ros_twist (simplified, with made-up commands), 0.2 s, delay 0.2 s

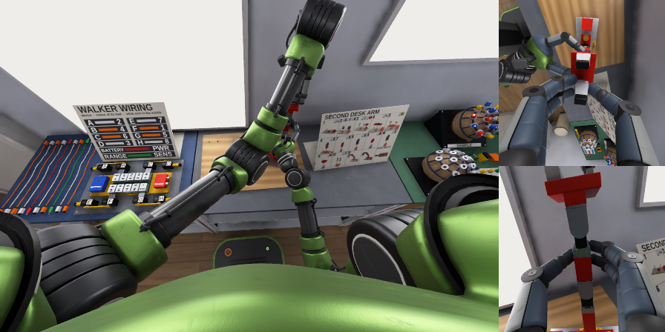R 565 -197 1022, 94 -30 14, -30 -95 0, 15, tips 0 -15 144, 12 17 146, -12 17 146. L 568 -214 1142, -5 -2 -100, 94 -33 -4, 14, tips 0 16 146, 12 -15 147, -12 -16 146. Base. Camera 99 -7 1523, 49 -4 -87, -8 -100 0

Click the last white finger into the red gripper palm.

right_twist: {linear: {x: 0.000, y: 0.000, z: 0.000}, angular: {x: 0.00, y: 0.00, z: 0.00}}
right_gripper: {position: 0.000}
right_thumb: {thumb_x: 0.000, thumb_y: 0.000, thumb_z: 0.000}
right_index: {index_x: 0.000, index_y: 0.000, index_z: 0.000}
right_middle: {middle_x: 0.000, middle_y: 0.000, middle_z: 0.000}
left_twist: {linear: {x: 0.001, y: 0.000, z: -0.017}, angular: {x: 0.00, y: 0.00, z: 0.00}}
left_gripper: {position: 0.000}
left_thumb: {thumb_x: 0.000, thumb_y: 0.000, thumb_z: 0.000}
left_index: {index_x: 0.000, index_y: 0.000, index_z: 0.000}
left_middle: {middle_x: 0.000, middle_y: 0.000, middle_z: 0.000}
cmd_vel: {linear: {x: 0.000, y: 0.000}, angular: {z: 0.00}}
